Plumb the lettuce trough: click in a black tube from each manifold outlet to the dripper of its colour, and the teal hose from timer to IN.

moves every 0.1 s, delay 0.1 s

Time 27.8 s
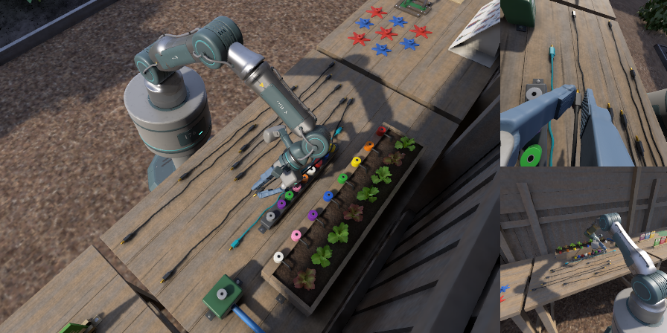C559 R504721360436574481455484588015e477635427

R508485501505514488500
R508486500505514487500
R508487500504514487500
R508488500504514487500
R509489500503514487500
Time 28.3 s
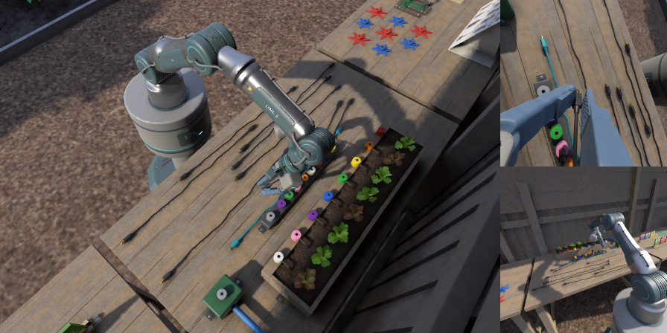C559 R509714360452588504476483596015e473635422

R509490499502515486500
R509492499501514486500
R509493499501514486500
R509494499500514487500
R509495499499514487500
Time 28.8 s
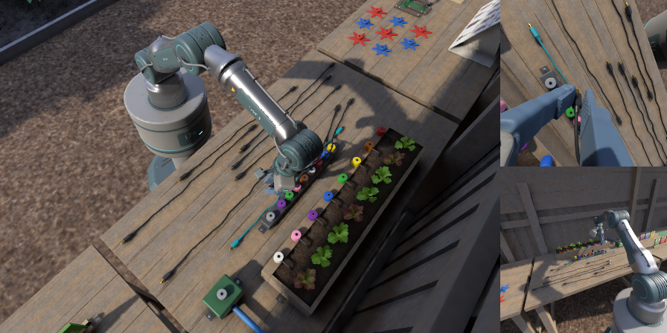C559 R515710359478596517498482598015e466632419

R509497499498514486500
R509499499498514486500
R508500499497515486500
R508502499496515487500
R507504499496514487500
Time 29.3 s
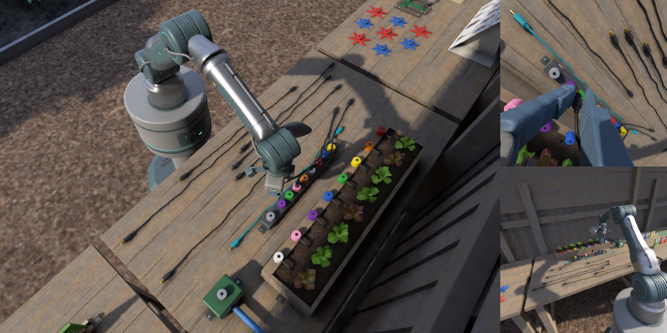C559 R520709358506598516520483596015e458624421

R507506499495514487500
R506508498494514488500
R506510499493514488500
R506514499493514488500
R505518499493514490500
